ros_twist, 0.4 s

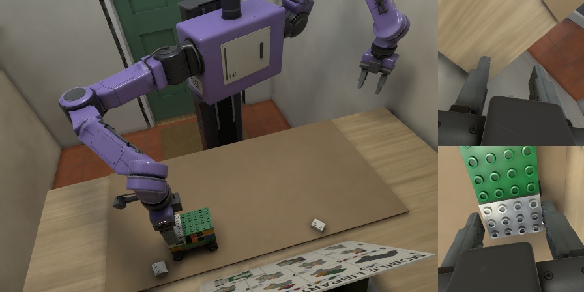R 434 -476 118, 0 0 -100, 95 -31 0, 71. L 396 328 176, 0 0 -100, -95 -30 0, 48. Base. Camera 825 -498 754, -63 31 -71, 53 84 -10

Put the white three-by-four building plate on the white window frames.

right_twist: {linear: {x: 0.002, y: 0.001, z: 0.039}, angular: {x: 0.00, y: 0.00, z: 0.00}}
right_gripper: {position: 0.071}
left_twist: {linear: {x: 0.000, y: 0.000, z: 0.000}, angular: {x: 0.00, y: 0.00, z: 0.00}}
left_gripper: {position: 0.048}
cmd_vel: {linear: {x: 0.000, y: 0.000}, angular: {z: 0.000}}
